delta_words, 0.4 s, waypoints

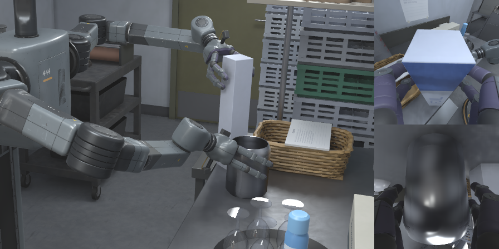R 218 705 1635, 72 50 49, -56 0 83, 151, tips 22 -87 176, 22 87 176, -22 87 176, -22 -87 176. L 187 493 1841, 45 50 -74, -85 0 -52, 89, tips 22 57 176, 22 -51 176, -22 -51 176, -22 51 176. Camera 1714, 1 34 94, 100 -4 0

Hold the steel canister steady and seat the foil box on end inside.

R right 0 tipaway 0t500504500i500496500m500496500r500504500 L left 1 up 1 tipaway 0 close 5t500494500i500503500m500503500r500497500
